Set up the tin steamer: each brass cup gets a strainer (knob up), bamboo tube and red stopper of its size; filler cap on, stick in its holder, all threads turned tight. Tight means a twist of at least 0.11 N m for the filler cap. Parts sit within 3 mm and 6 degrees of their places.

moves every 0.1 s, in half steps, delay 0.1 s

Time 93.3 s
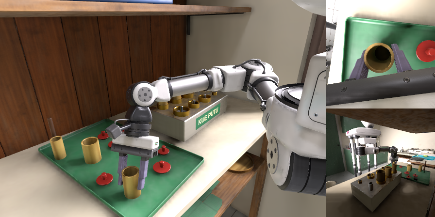C523 R477596351486590459405500532043e570542407

R500500500500500500490
R501496501500500500490
R506480508500500500490
R513462518
R526456542500508500500
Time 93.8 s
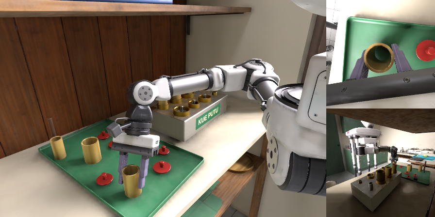C523 R478594352486590459405500532043e571541407

R541458567500516500500
R550460581500520500500e587488475
R551462585500522500500e584484470
R551462585500526500500
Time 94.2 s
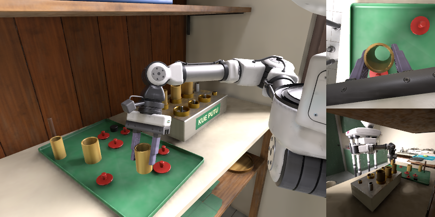C523 R486585365482590461409500542043e586539403

R551462585500528500500
R551462585501528499500
R551462585500530497500
R551462588500532500500e553486465
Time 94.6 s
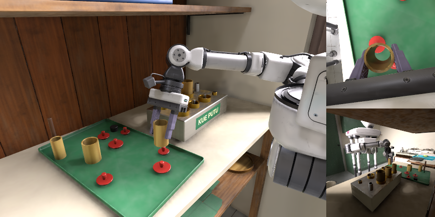C523 R497576383474590465419499559043e602537396

R551464588500532500500e546484466
R553468587500532500500e538486469
R551470588500534500500e532488472
R553470589501534499500e526486475
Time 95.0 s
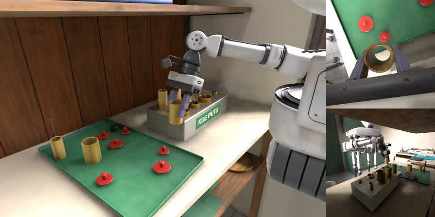C523 R509569402466590472436500577043e612534389

R554472591501534499500e519484480
R553476592500534500500e517488483
R554478591500534500500e512490487
R556480592501532499500e507488490
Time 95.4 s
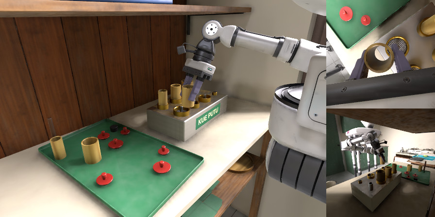C523 R521562423460590481458500591043e617532384

R556484592503532500500e501490496
R556488592501530501500e497494500
R556494592500528500500e492494506
R553502589501526499500e487498510
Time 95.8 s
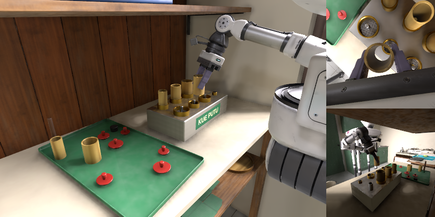C523 R533559443457590491481500598043e617530383

R547510581501522499500e486506514
R534520557500514500500e490508510
R521526533500508500500
R509518514
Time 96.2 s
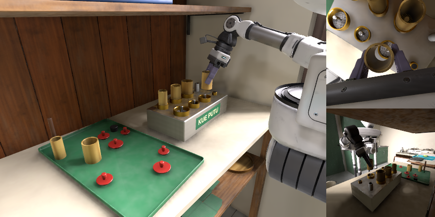C523 R543561459456590498496501600043e614530386

hold
hold
hold
R489514500
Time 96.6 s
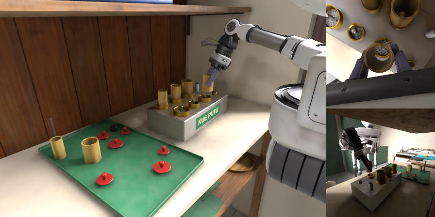C523 R545563461457590499498500600043e614531386

R479528499
R483530500
R494524500
R500522500501500501500
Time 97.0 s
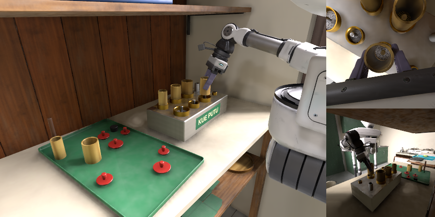C523 R542567461457590499498500600043e614534387

R500524500
R500524500
R500520500
R500510500
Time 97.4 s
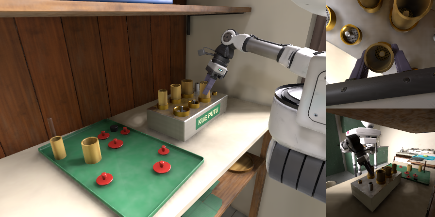C523 R542573461456590499498500600043e615537387

R500502500
hold
hold
R500500500500500500514
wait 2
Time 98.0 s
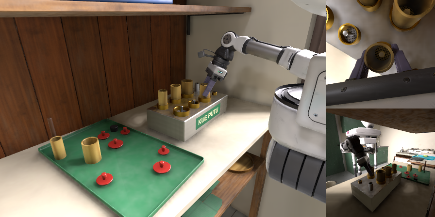C523 R542574461456590499498500600043e615537387

hold
hold
hold
R500488500
R500464500e494476500
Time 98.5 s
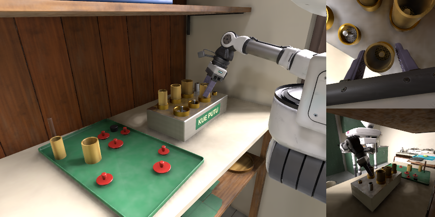C523 R542574461456590499498500600057e615537387

R499440499e490462499
R499424499
R496432490
R488454478
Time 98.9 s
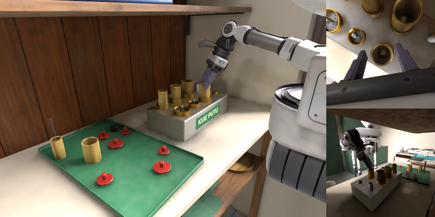C523 R541562461456590499498500600057e613531387

R478478454500492497500
R466490431500482492500e507480487
R454502415500476489500e504480490
R447514408501470487500e501490496
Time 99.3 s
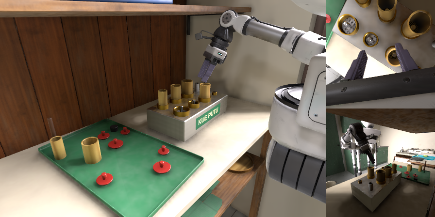C523 R537556452459591497491500600057e614527385

R444524411503466486500e493490502
R444530416503464486500
R445532422504464487500
R443532429504466487500
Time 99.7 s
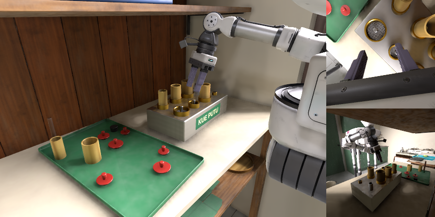C523 R525560432470595490468500595057e613524385

R443530438507466487500e464490523
R444528443507464487500e457486525
R444524446508464488500e451486525
R444520449508464488500e447488527
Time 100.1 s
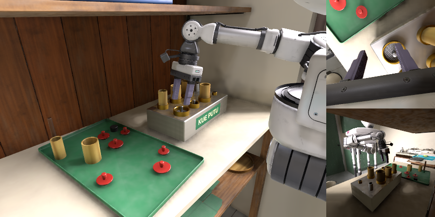C523 R512567418483598489444500583057e605522390

R442514453510464490500e441488527
R442512459510466490500e437486525
R441508463511466491500e431500528
R438506466511464491500e427516533
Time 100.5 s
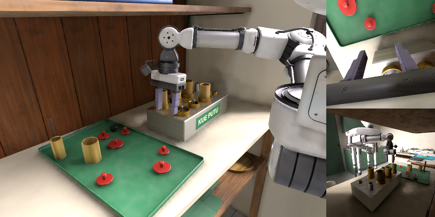C523 R500570408494600493424500565057e592520396

R436504469513464493500e424510527
R436502472514466494500
R434500473514466494500
R432498476513466495500
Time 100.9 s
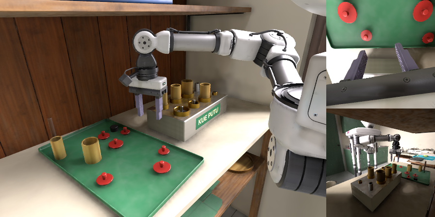C523 R486571401501600502409500542057e576521401

R429500479513464495500
R427500483514464497500
R423500485516466498500e425486495
R420500485514466500500
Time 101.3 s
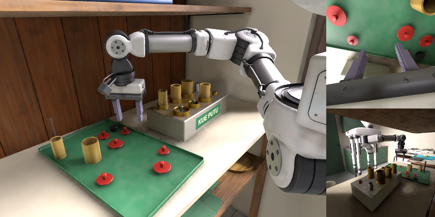C523 R471571396503599512401501516057e558519403

R416500489514464500500
R414502492514464503500
R408504495514464503500e428502486
R402504498516464504500e426502482
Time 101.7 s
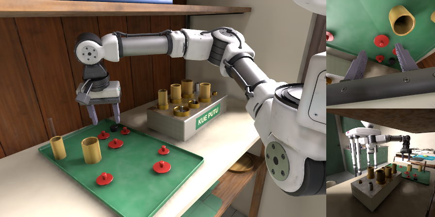C523 R452572393498597523401500490057e542518401

R397506501514466505500e426508479
R391508504514466505500e425516478
R390510508513468507500e426520476
R393516511510472507500e432524476
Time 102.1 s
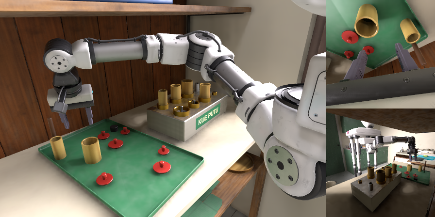C523 R430573393489594532407501464057e525520396

R414524512509478505500e444526480
R445528508507486504500e464522488
R472524506503492503500
hold
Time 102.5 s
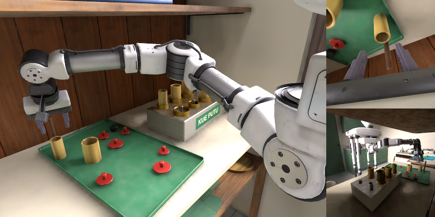C523 R412578395480591535414501449057e512525392

R499502501
hold
hold
R499526501
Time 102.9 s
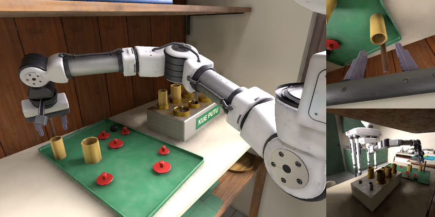C523 R410579396479591535415500448057e512526392

R497550503
R499558501
R500550500e499518504
R501546501e502516504
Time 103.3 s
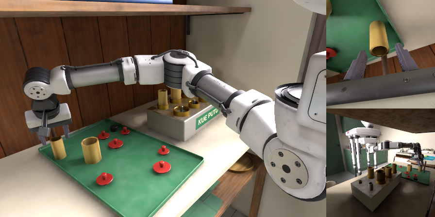C523 R410589396479591535415500448057e511531393

R500542500e497518503
R500526500
hold
hold
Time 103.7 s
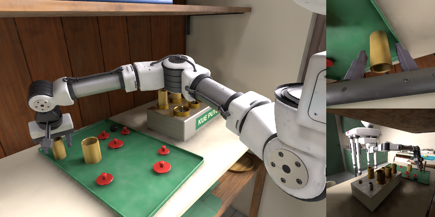C523 R410596396479591535415500448057e511534393

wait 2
R500500500500500500460
R500500500500500500460
R500500500500500500460
R500500500500500500460
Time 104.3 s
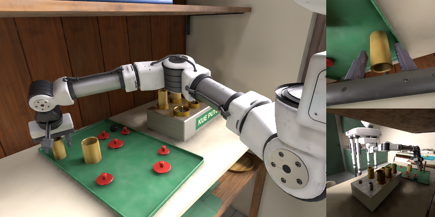C523 R410596396479591535415500448047e511534393

R500500500500500500460
hold
R504488501
R511466503
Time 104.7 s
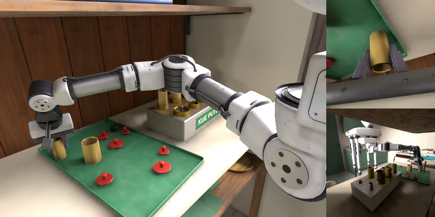C523 R410596396479591535415500448035e511534393

R527442504
R548428507e548454513
R570426511e567452520
R585434515e581456522
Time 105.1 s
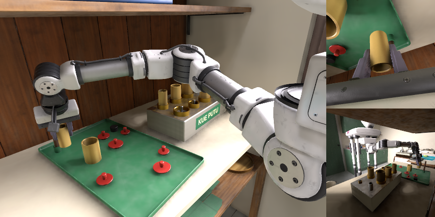C523 R418583397478591535415500448035e517528395

R595450519e591480529
R602466523e596506533
R605478529e602508529
R607488530e607500519
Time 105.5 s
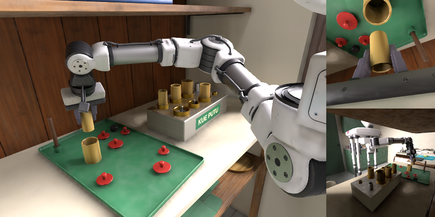C523 R439572402478591535415500448035e537523401

R608492532e609500510
R607494536e610502503
R606494540e610506498
R604492542e609506491
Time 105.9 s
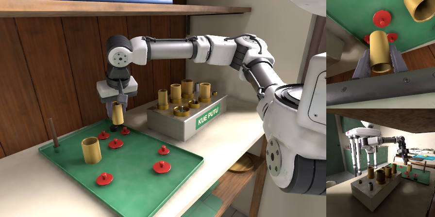C523 R462570409478591535415500448035e561523404

R604490542e606510485
R601488544e601512478
R599484547e596512472
R599480550e588514468
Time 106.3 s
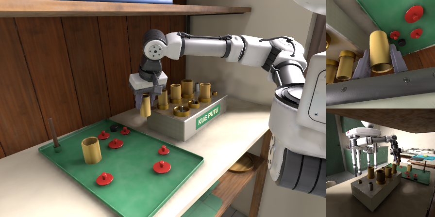C523 R485568418478591535415500448035e585526401

R597476552e581516467
R595476554e576514464
R592478557e564512465
R590478559499502499500e557514466
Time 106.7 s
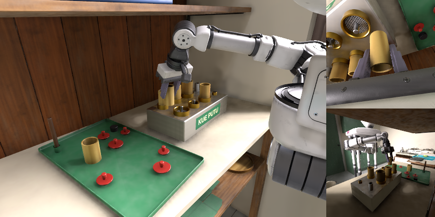C523 R506563430478591535415500448035e603529393

R589484560e549516469
R585494559e543518472
R569508549e535520478
R545520534e521518487
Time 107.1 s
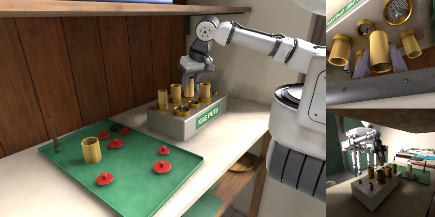C523 R525560443479591534414499448035e614533386

R523522519
hold
hold
hold
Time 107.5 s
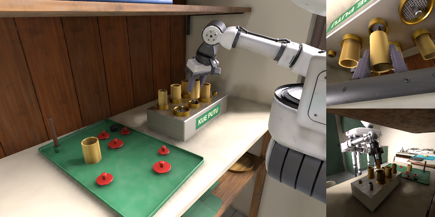C523 R529564446479591535414500448035e618536384

hold
R497518503
R494536506
R496538504
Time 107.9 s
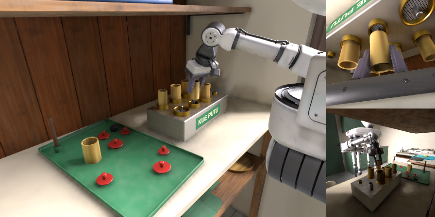C523 R529566447479591535414500448035e617536385

R497532500
R500526500
R500528500
R500516500
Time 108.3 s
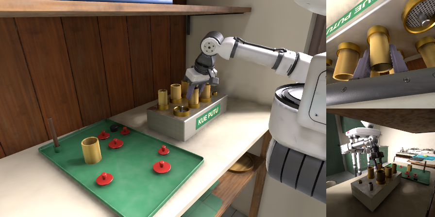C523 R528573447479591535414500448035e618541385

hold
R500504500500500500500
hold
R500500500
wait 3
